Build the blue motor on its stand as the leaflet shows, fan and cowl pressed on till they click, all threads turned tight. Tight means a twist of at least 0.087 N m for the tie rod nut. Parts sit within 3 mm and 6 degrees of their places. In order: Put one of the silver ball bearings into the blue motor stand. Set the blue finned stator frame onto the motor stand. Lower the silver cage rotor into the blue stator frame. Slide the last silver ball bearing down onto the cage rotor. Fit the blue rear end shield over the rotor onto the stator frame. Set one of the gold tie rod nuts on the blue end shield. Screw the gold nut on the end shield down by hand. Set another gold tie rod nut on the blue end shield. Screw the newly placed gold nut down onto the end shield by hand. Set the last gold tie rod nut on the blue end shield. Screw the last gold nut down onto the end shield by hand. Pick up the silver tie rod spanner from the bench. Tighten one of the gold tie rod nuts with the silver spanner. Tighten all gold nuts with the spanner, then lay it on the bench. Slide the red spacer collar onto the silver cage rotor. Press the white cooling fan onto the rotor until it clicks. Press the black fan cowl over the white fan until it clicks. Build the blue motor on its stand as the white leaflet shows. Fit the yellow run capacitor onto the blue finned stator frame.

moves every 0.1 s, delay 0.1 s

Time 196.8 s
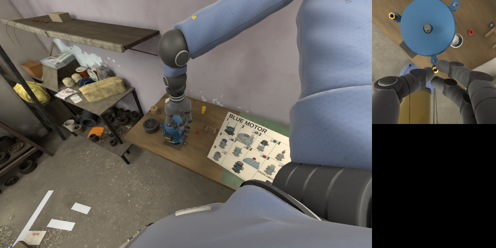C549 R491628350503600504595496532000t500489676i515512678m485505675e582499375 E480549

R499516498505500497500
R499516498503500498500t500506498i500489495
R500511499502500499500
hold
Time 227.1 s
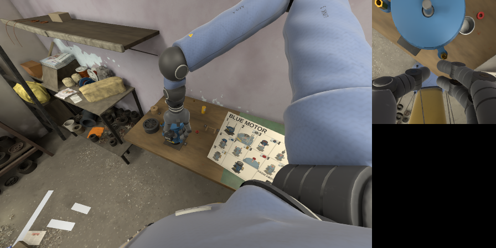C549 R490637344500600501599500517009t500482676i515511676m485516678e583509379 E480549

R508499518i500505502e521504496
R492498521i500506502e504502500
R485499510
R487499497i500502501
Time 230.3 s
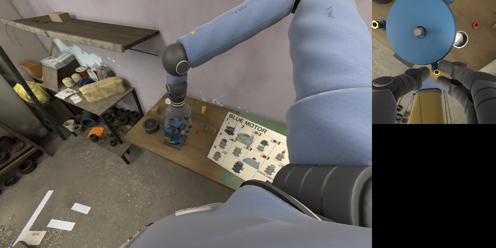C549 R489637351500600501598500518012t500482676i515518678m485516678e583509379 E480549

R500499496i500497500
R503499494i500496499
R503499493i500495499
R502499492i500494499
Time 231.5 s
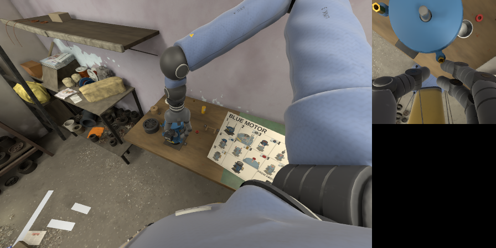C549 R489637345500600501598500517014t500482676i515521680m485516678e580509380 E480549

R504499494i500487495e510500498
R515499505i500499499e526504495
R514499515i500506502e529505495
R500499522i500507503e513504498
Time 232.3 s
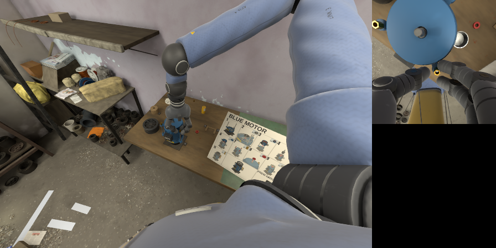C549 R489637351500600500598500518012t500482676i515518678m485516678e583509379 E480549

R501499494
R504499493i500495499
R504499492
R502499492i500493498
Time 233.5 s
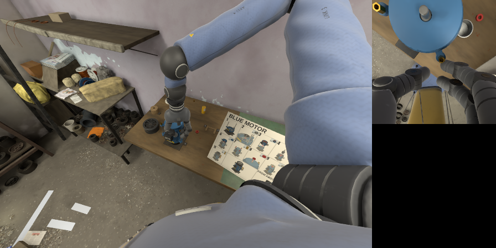C549 R489637345500600500598500517014t500482676i515521680m485516678e580509380 E480549

R505499493i500486495
R516499504i500496499e526502494
R514498515i500505502
R499498521i500507503
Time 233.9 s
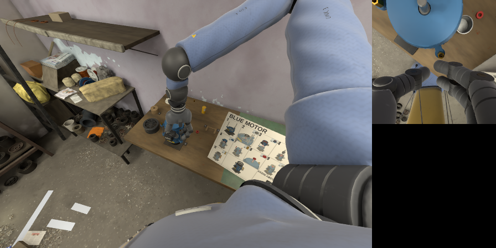C549 R493637346500600500598500518008t500482676i515509675m485516678e587509378 E480549

R487499516i500506502
R485499503
R490499494
hold
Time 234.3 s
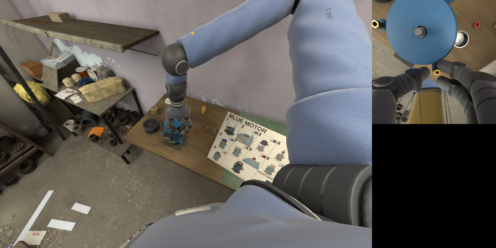C549 R489637351500600500598500518012t500482676i515518678m485516678e583509379 E480549

R501499494
R503499493i500495499
R504499492i500494499
R502499492i500493498
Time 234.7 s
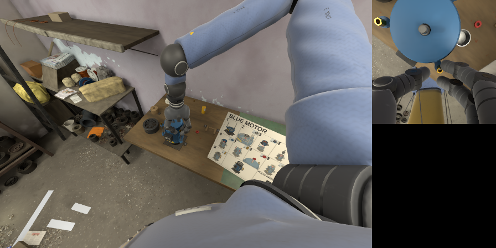C549 R490637349500600500598500518013t500482676i515520679m485516678e584509379 E480549

R500499493i500493498
R499499492i500492497
R498499492i500491497
R496499493i500490497
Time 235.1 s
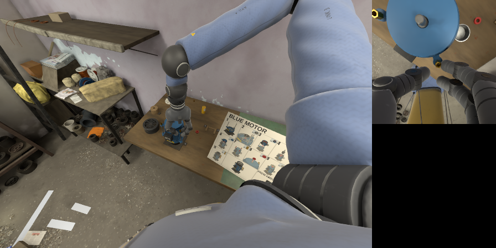C549 R490637347500600500598500518013t500482676i515520679m485516678e583509379 E480549

R494499494i500489497
R493499495
R494499493i500488496e498498500
R497499490i500486495
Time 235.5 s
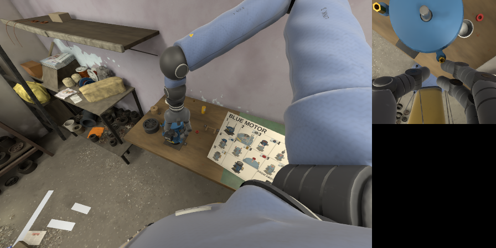C549 R489637345500600500598500517014t500482676i515521680m485516678e580509380 E480549

R505498494i500486495
R516498504i500498499
R514498515i500506502
R499499522i500508503
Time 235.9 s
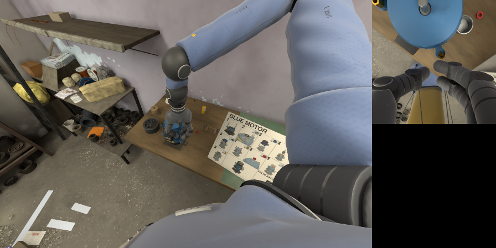C549 R493637346500600500598500518008t500482676i515509675m485516678e588509378 E480549

R489499519
R491499508
hold
hold
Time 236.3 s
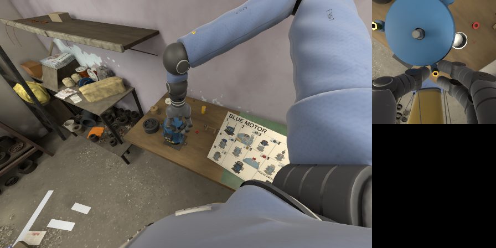C549 R490637352500600500598500518011t500482676i515516678m485516678e586510379 E480549

hold
hold
R496499495
R492499491500501500500e491498501
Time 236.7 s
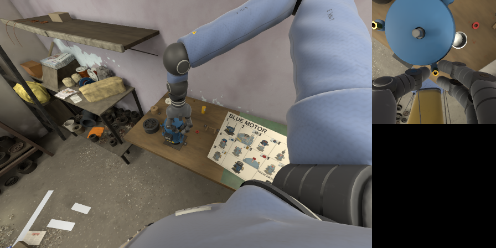C549 R490637352500600500598500518011t500482676i515516678m485516678e585510379 E480549

R493499493
R497499495
R501500495500500500500i500495498
R503500494i500494498
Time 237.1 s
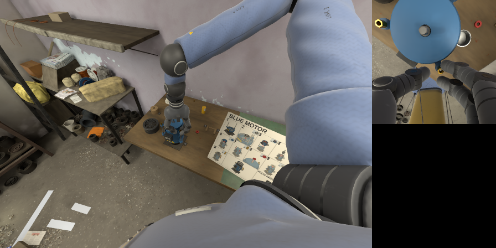C549 R489637350500600500599500517014t500482676i515521679m485516678e583509379 E480549

R503499493i500493498
R501499493i500492498
R500499493
R498499493i500491497
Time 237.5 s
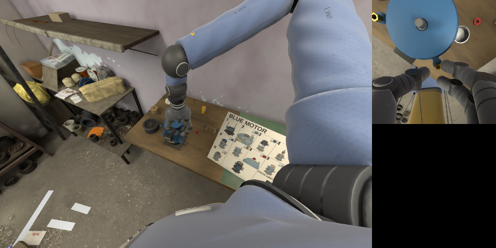C549 R490637348500600500599500517013t500482676i515520679m485516678e583509379 E480549

R496498493i500490497
R495498493
R494499495i500489496
R493499496i500488496
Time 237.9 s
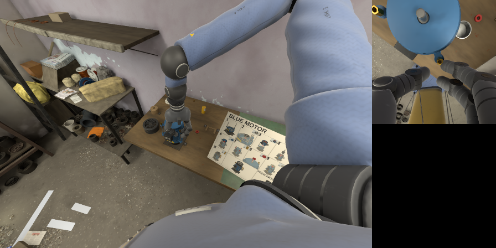C549 R490637346500600500599500517013t500482676i515520679m485516678e581509380 E480549

R495499492
R500499490i500485495
R510498498
R517498510i500502500e529503493
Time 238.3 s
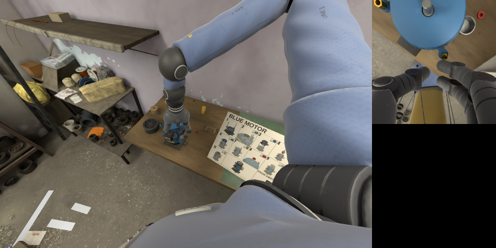C549 R490637344500600500599500517008t500482676i515509675m485516678e583509379 E480549

R507499519i500507503
R492499521i500509503
R486499510
R487498497i500502501
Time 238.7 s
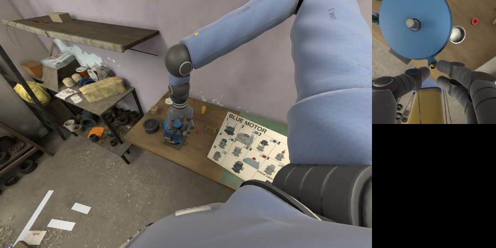C549 R490637352500600500599500517011t500482676i515515678m485516678e584510379 E480549

R493498492
hold
R502499494i500495498
R504499493i500494498
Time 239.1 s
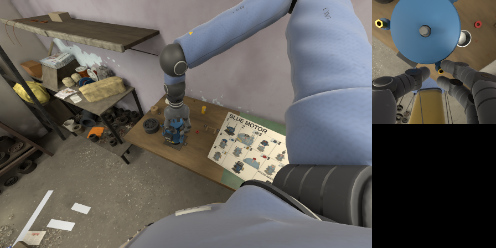C549 R489637350500600500599500517014t500482676i515520680m485516678e583509379 E480549

R503499493i500493497
R501499493i500493498
R499499493i500492497
R498499493
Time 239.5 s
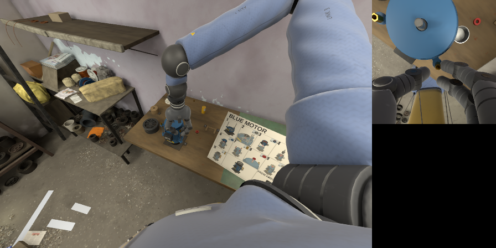C549 R490637348500600500599500517013t500482676i515520679m485516678e583509379 E480549

R497499492i500490497
R495499493i500489497
R494499495
R494499495i500488496
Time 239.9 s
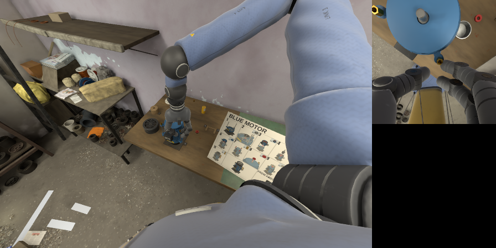C549 R489637346500600500599500517014t500482676i515521679m485516678e581509380 E480549

R496499492i500486495e497498499
R500499490e502498499
R509498498i500487495
R517498509i500500501
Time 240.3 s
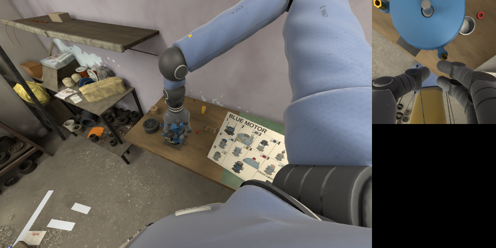C549 R490638344500600500599500517008t500482676i515509675m485516678e582509379 E480549

R508499519i500507503
R492499522i500509503
R485499510i500507502
R487499496i500503501
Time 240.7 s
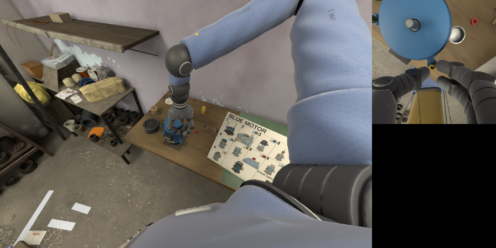C549 R490637352500600500599500517011t500482676i515515678m485516678e584510379 E480549

R493498492
R499498494
R503499494i500495498
R504499493i500494498
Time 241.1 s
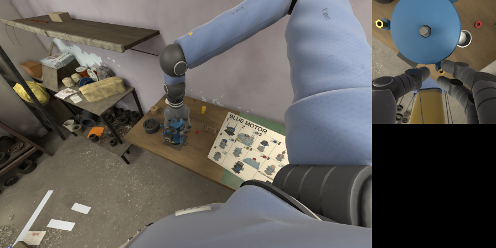C549 R489637350500600500599500517014t500482676i515521679m485516678e584510379 E480549

R502499493i500493498e505499498
R501499493i500493498
R500499493i500492498
R498499493i500491497
